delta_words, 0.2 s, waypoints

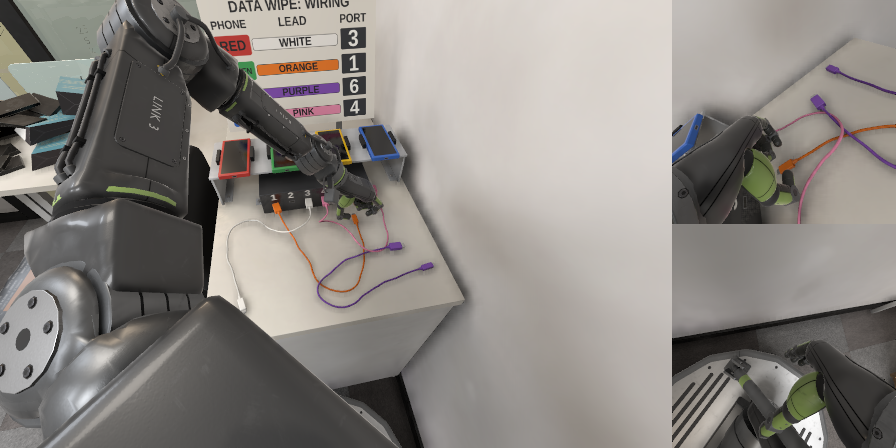R 189 1021 -191, -39 81 44, 71 57 -42, 96, tips 15 -12 123, 21 106 124, 4 106 125, -13 107 122, -28 104 102. L 56 531 465, -1 100 -2, -98 -1 -21, 23, tips 16 -20 106, 17 -73 107, 6 -44 74, -10 -40 66, -21 -39 60. Base. Head 37 50. Camera 1432, 0 77 64, 100 0 0

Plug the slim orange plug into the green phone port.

R left 1 tipaway 0t500500500i500500500r500500500 L down 4 away 1 tipaway 0 open 1t500500500i500500500m500500500r500500500l501500500 B500500500
